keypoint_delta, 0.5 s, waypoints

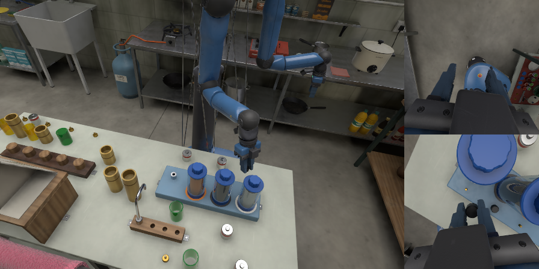R 226 748 570, 13 97 -22, -86 0 -51, 23. L 719 775 1182, 8 100 -3, -31 0 -95, 56. Base. Camera 925, 4 70 71, 100 -6 0

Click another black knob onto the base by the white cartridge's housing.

R536584490469500478504500510 L499500499 B500500500
